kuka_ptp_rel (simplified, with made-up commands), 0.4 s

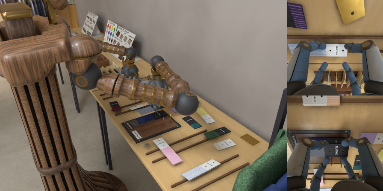R joints 42 73 -93 123 74 -97 128, 539 -93 104, 0 0 -100, 68 -74 0, 68, tips 0 -44 178, 45 -3 178, -2 44 178, -44 2 178. L joints 64 78 -103 119 64 -97 99, 572 369 50, 1 27 -96, -73 -66 -19, 87, tips 0 54 178, 53 0 178, 0 -53 178, -53 0 179. Torso joints 344. Base. Camera -183 -1224 928, 42 76 -49, 86 -50 -4

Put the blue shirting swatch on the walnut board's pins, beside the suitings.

R: PTP_REL {A1 0.19, A2 -0.60, A3 -0.84, A4 -0.34, A5 -0.98, A6 0.45, A7 -0.37}
R: GRIP(53.7)
L: PTP_REL {A1 -0.42, A2 -1.06, A3 -2.14, A4 -1.22, A5 -1.89, A6 1.35, A7 0.09}
L: GRIP(85.6)
L: SET_thumb({thumb_x 0.0, thumb_y 0.8, thumb_z 1.3})
L: SET_index({index_x 0.3, index_y 0.0, index_z 0.7})
L: SET_middle({middle_x 0.0, middle_y -0.6, middle_z 0.7})
L: SET_ring({ring_x -0.4, ring_y 0.4, ring_z 0.7})
SET_torso({t1 1.1})
